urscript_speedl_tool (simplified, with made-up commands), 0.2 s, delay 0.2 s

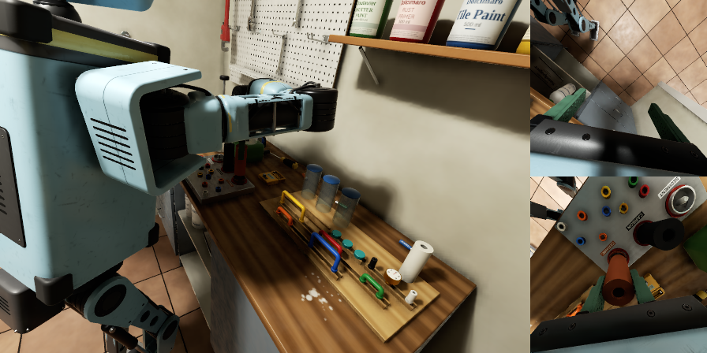R -42 390 827, 0 100 0, -3 0 100, 41. L -689 337 915, 1 100 0, -91 1 42, 110. Base. Camera 538, 6 50 86, 99 -12 0

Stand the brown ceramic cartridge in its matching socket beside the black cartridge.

right: speedl(in_tool([0.007, -0.003, 0.023, 0.00, 0.00, 0.00]), a=5)
right: rq_move(192)
left: speedl(in_tool([0.000, 0.000, 0.000, 0.00, 0.00, 0.00]), a=5)
left: rq_move(0)
set_base([0.000, 0.000, 0.00])
